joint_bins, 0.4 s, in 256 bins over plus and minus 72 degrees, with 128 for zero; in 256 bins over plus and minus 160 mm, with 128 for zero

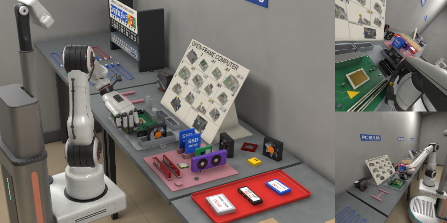R joints -55 1 123 -63 102 110, 365 199 823, 6 -5 -100, 26 -96 6, 2, tips 24 49 154, 27 80 157, 9 63 99, -14 58 89, -31 57 80. Torso joints 326. Base. Camera -632 -1629 1888, 50 76 -42, 83 -55 0

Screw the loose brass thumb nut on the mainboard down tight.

128 128 128 128 128 128 5 117 130 128 138 126 128 128 128 128 128 128 128 128 128 128 128 128 128 128
